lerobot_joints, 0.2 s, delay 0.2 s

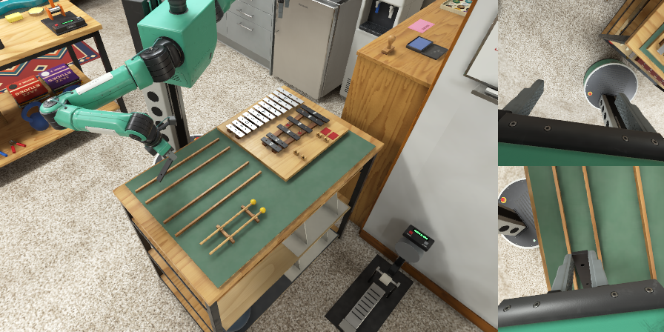R joints 104 131 -96 131 -74 90 -61, 230 -515 133, 17 34 -92, 88 -47 -1, 23. L joints 117 78 -87 122 -68 112 -132, 402 397 311, 0 0 -100, 0 -100 0, 110. Torso joints 606. Base. Camera 788 -1220 1054, -22 62 -76, 94 33 0
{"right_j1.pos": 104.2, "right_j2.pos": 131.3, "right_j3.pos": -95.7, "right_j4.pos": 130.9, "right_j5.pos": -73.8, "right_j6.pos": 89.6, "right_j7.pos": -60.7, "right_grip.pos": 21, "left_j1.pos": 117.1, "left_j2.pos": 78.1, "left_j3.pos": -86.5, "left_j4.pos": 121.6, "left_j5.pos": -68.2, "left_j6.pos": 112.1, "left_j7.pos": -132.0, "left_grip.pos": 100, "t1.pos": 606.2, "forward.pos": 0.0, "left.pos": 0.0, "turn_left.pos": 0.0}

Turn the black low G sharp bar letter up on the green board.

{"right_j1.pos": 109.3, "right_j2.pos": 131.0, "right_j3.pos": -99.1, "right_j4.pos": 121.9, "right_j5.pos": -59.9, "right_j6.pos": 87.5, "right_j7.pos": -68.0, "right_grip.pos": 12, "left_j1.pos": 117.1, "left_j2.pos": 78.1, "left_j3.pos": -86.5, "left_j4.pos": 121.6, "left_j5.pos": -68.2, "left_j6.pos": 112.2, "left_j7.pos": -132.0, "left_grip.pos": 100, "t1.pos": 606.0, "forward.pos": 0.0, "left.pos": 0.0, "turn_left.pos": 0.0}
